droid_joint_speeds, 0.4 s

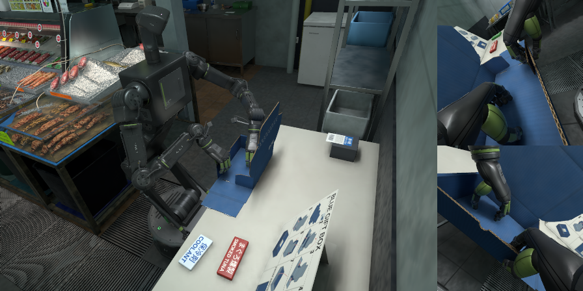R joints 19 26 -52 128 3 -94 53, 365 -72 40, -1 1 -100, 99 10 0, 7, tips 16 35 124, 21 59 126, 4 56 124, -12 54 122, -28 55 109. L joints 47 34 -65 95 71 -56 -22, 449 52 17, -3 -2 -100, -33 94 -1, 58, tips 15 -10 124, 21 -83 125, 4 -83 124, -13 -84 121, -27 -86 109. Torso joints 439. Base. Camera 849 -871 870, -42 68 -60, 88 48 -7

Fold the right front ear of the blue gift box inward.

[0.00, 0.09, 0.05, 0.00, 0.10, 0.09, -0.07, 0.43, -0.001, -0.069, 0.000, 0.000, 0.064, -0.004, 0.000, 0.050, 0.003, 0.000, 0.054, 0.000, 0.000, 0.059, 0.000, 0.00, 0.00, 0.00, 0.01, 0.00, 0.00, 0.01, 0.38, 0.000, 0.000, 0.000, 0.000, 0.000, 0.000, 0.000, -0.002, 0.000, 0.000, 0.000, 0.000, 0.000, 0.000, 0.000, 0.000, 0.000, 0.000, 0.000]
